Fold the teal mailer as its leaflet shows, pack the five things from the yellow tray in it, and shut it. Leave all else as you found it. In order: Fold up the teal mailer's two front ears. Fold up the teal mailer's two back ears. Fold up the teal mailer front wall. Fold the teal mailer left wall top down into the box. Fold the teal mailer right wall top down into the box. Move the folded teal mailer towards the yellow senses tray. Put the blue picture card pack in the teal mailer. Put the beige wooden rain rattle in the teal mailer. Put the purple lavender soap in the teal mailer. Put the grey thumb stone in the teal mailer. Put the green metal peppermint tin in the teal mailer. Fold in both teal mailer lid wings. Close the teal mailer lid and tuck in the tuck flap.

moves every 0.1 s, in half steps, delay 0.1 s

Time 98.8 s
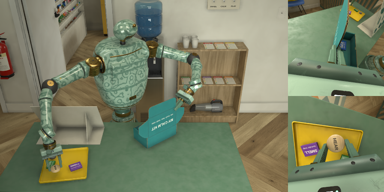C529 R364793568511597478410500456053e353703641 L537755654433556451441500581002e580712752

hold
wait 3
R552492526500498500500
R606482553
R636476566500496500500
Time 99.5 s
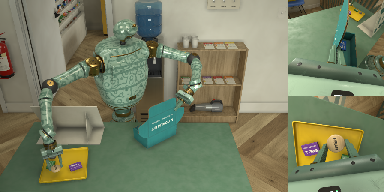C529 R368793569511597479410500455053e352702642 L537755654433556451441500581002e580712752

R636476566500496500500
R633478567501496498500
R634478565499496497500
R636478566501496498500
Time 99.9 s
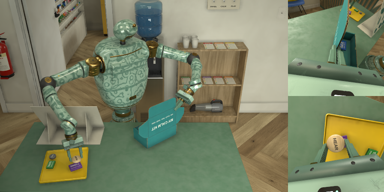C529 R398787585511597479412500453053e351700644 L537755654433556451441500581002e580712752

R635478568500496500500
R633478567500496500500e549512455
R633478567501496498500e560510450
R632478564501496498500e574512445
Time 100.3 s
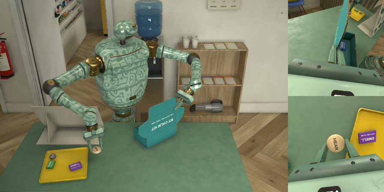C529 R426783599511597479413499450053e360703635 L537755654433556451441500581002e580712752

R630480567501496498500e586514445
R629484569500496500500e598514446
R625486571500496500500e609514450
R619492574500496500500e611514459
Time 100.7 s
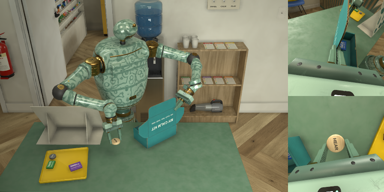C529 R450780611512597479415500448053e374705626 L537755654433556451441500581002e580712752

R614494578501496498500e616514469
R611498579501496498500e624512479
R610500581501496498500
R610500581500496500500
